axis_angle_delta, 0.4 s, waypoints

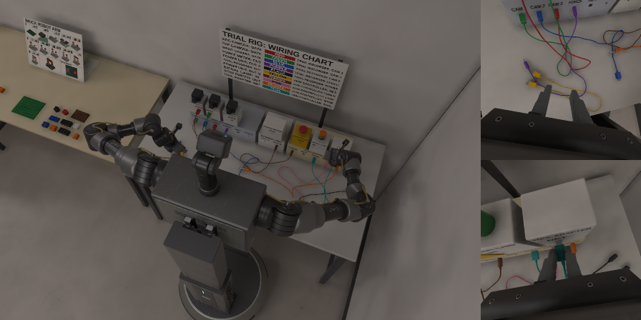R 633 -389 172, 50 0 -87, 0 -100 0, 17. L 391 342 209, 34 -16 -93, -42 -91 0, 36. Base. Camera -403 -300 1874, 44 18 -88, 36 -93 -1

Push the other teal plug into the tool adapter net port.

right position: 1.6 0.0 0.0; rotation: 0.61 -0.76 -0.23 0.1; gripper: 0.0
left position: 0.0 0.0 0.0
base: 0.0 0.0 0.0
